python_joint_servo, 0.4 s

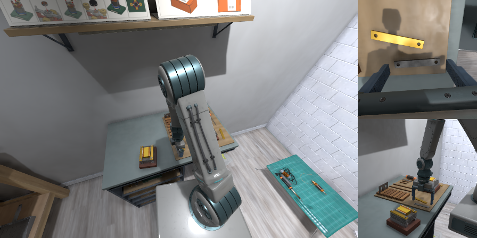R joints -25 30 -14 137 27 15 67, 391 75 46, 1 0 -100, -98 -18 0, 104. Torso joints 587. Base. Camera 2 137 748, 67 -11 -73, -17 -99 0
arm.servo_j([-0.438, 0.525, -0.239, 2.391, 0.472, 0.261, 1.163])
arm.gripper.move(0.104)
torso.move(0.587)
base.move(0.000, 0.000, 0.000)

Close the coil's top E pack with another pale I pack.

arm.servo_j([-0.385, 0.587, -0.174, 2.384, 0.507, 0.196, 1.135])
